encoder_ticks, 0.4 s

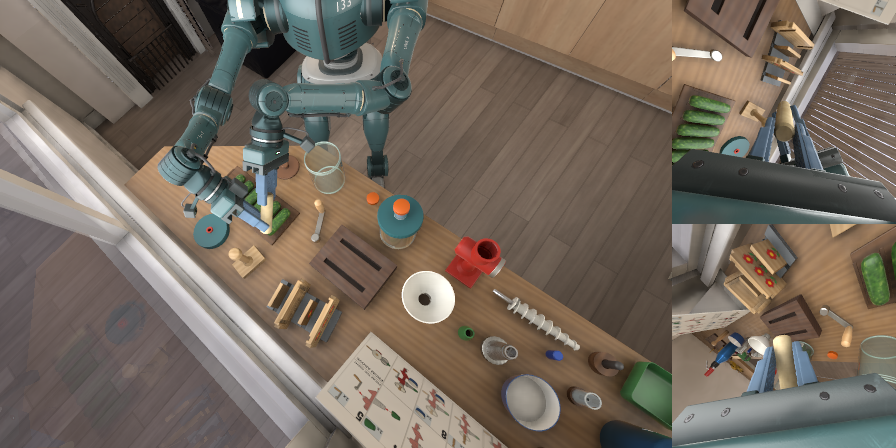R joints 81 12 -32 47 -113 91 78, 674 -110 243, 27 57 -78, -74 -40 -55, 24. L joints 87 -7 -56 63 -141 87 131, 629 -90 286, 66 -18 -73, 71 -19 68, 26. Torso joints 408. Base. Camera 906 170 885, -33 -15 -93, -7 99 -14
2967,2189,1689,2579,766,3088,2934,24,3039,1974,1414,2767,447,3042,3541,26,408,0,0,2048

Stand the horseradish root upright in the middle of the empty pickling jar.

2963,2191,1692,2585,768,3086,2934,39,3039,1974,1414,2767,447,3042,3540,21,408,0,0,2048
